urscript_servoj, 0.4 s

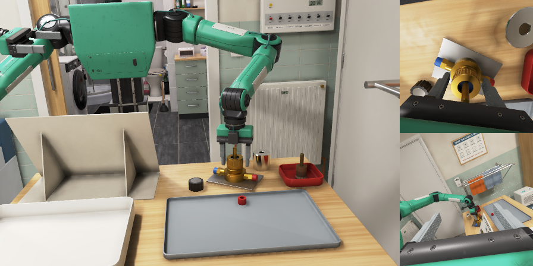R joints 41 39 -19 112 -66 60 -24, 559 -124 473, 13 99 -7, 96 -14 -23, 110. L joints 65 60 -85 92 -103 73 -166, 580 407 66, 1 -1 -100, 32 95 0, 67. Torso joints 769. Base. Camera 1676 221 551, -94 6 -32, 8 100 -4
servoj([0.7207, 0.6728, -0.3315, 1.9538, -1.1565, 1.0547, -0.4232]) # right
rq_move(0) # right
servoj([1.1329, 1.0424, -1.4916, 1.5981, -1.8053, 1.2669, -2.8907]) # left
rq_move(100) # left
set_torso([0.769])
set_base([0.000, 0.000, 0.0000])

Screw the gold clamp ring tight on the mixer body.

servoj([1.1160, 1.0373, -1.4669, 1.5970, -1.8190, 1.2792, -2.5491]) # left
